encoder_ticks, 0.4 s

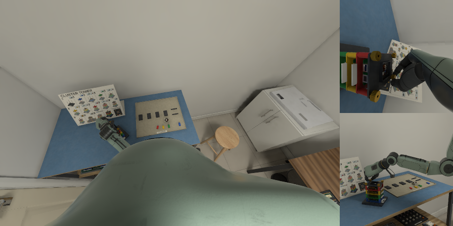R joints -40 8 94 -12 -47 -45, 593 358 156, 69 -20 -70, 29 96 1, 2, tips 18 41 149, 24 69 150, 8 54 76, -13 52 68. Torso joints 826. Base. Camera 99 -14 941, 52 -11 -85, -20 -98 0
1587,2140,3121,1907,1514,1537,2,18,41,149,24,69,150,8,54,76,-13,52,68,826,0,0,2048

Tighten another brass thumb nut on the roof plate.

1584,2139,3122,1903,1508,1541,3,18,40,149,24,69,150,8,53,76,-13,51,68,826,0,0,2048
